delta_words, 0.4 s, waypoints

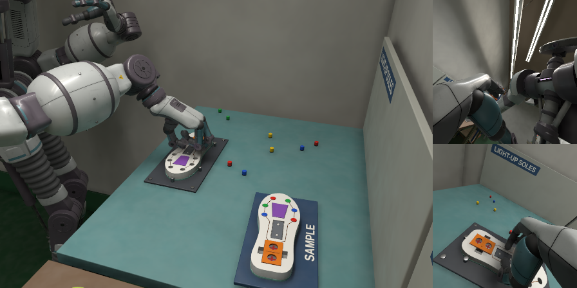R -65 497 873, 7 99 10, 95 -4 -30, 11, tips 24 36 133, 26 79 136, 9 54 85. L -437 180 1163, -78 -1 -63, -52 57 64, 119, tips 21 13 152, 30 -130 154, 6 -130 154. Base. Camera 525, 1 48 88, 100 -1 0

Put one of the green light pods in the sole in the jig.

R up 56 close 1t500501500i500499500m500500507 B500500500
